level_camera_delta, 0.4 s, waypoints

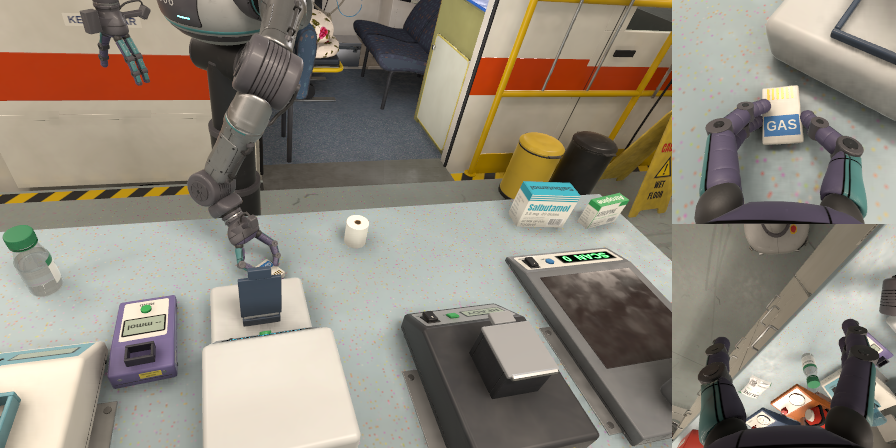R -338 309 710, 0 100 0, 84 0 -54, 83, tips 0 -50 96, 8 49 97, -8 49 97. L -73 563 509, 59 67 -45, -70 15 -70, 25, tips 0 18 96, 8 -15 96, -8 -21 97. Camera 580, 6 66 75, 100 -9 0

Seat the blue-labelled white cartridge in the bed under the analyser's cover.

R500500500 L500492498500504500483t500492498i500504499m500512497
